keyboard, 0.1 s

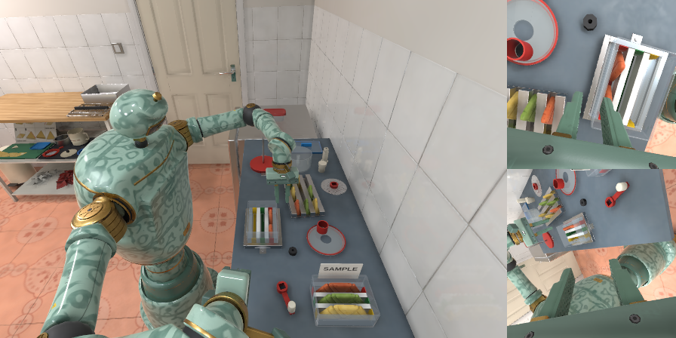R -40 483 261, 12 70 70, -14 71 -69, 46. L 82 652 689, 1 98 -21, -100 1 -1, 25. Base. Camera 790, -2 59 80, 100 4 0

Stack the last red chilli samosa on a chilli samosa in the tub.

L> d15 f7 w18 k4 q1
